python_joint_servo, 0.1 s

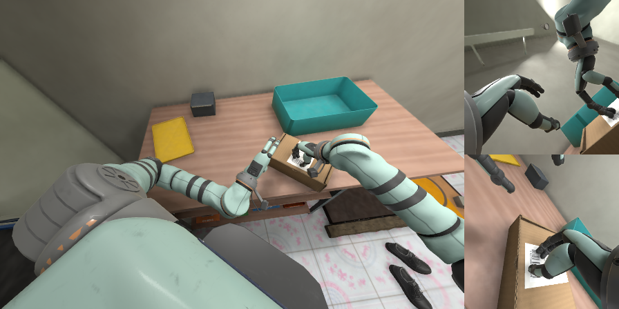R joints 58 29 -55 99 67 -75 42, 482 29 877, 2 2 -100, 62 78 2, 24, tips 13 21 105, 18 58 106, 4 56 105. L joints 24 43 -68 130 -48 -93 116, 413 115 958, 93 -2 -35, -35 6 -93, 60, tips 12 -3 105, 18 -75 105, 4 -76 106. Torso joints 250. Base. Head 33 50. Camera 115 43 1365, 45 35 -82, 54 -84 -6
right.servo_j([1.019, 0.509, -0.962, 1.732, 1.173, -1.312, 0.730])
right.gripper.move(0.024)
right.move_thumb(0.013, 0.021, 0.105)
right.move_index(0.018, 0.058, 0.106)
right.move_middle(0.004, 0.056, 0.105)
left.servo_j([0.427, 0.755, -1.195, 2.265, -0.832, -1.619, 2.022])
left.gripper.move(0.060)
left.move_thumb(0.012, -0.003, 0.105)
left.move_index(0.018, -0.075, 0.105)
left.move_middle(0.004, -0.076, 0.106)
torso.move(0.250)
base.move(0.000, 0.000, 0.000)
head.move(0.578, 0.868)

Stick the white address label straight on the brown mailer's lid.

right.servo_j([1.037, 0.518, -0.960, 1.743, 1.211, -1.344, 0.748])
right.gripper.move(0.044)
right.move_thumb(0.015, 0.008, 0.105)
right.move_index(0.018, 0.068, 0.105)
right.move_middle(0.004, 0.071, 0.105)
left.servo_j([0.428, 0.755, -1.194, 2.266, -0.831, -1.619, 2.020])
left.move_index(0.018, -0.076, 0.105)
base.move(0.000, 0.000, -0.001)
head.move(0.576, 0.868)
